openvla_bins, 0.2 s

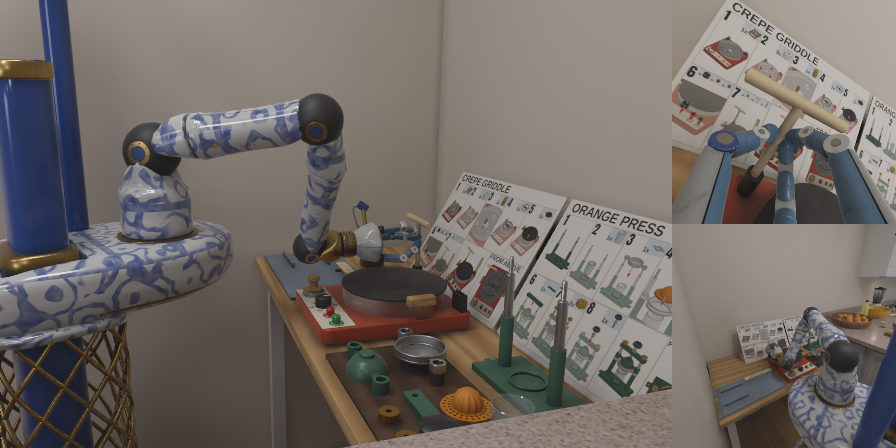R 185 35 1321, 98 -7 21, 22 22 -95, 6, tips 0 -16 146, 6 6 143, -6 6 143. Base. Camera 462, 0 -98 -22

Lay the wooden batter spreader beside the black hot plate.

126 128 127 128 128 128 19 128 118 130 139 134 131 118 134 131 128 128 128
